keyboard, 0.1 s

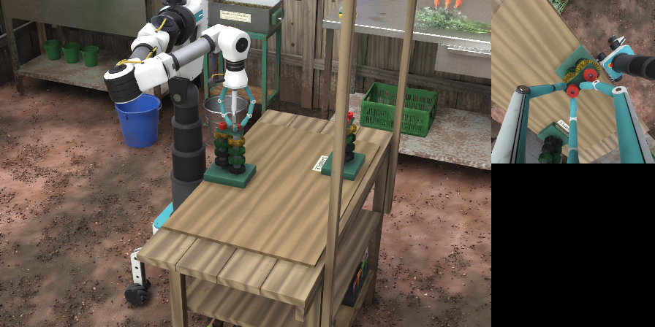R -36 1072 2078, 0 100 0, 8 0 100, 33, tips 0 -23 199, 20 11 199, -20 12 199. Base. Camera 1290, 0 51 86, 100 0 0

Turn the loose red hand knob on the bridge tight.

> s1 q11
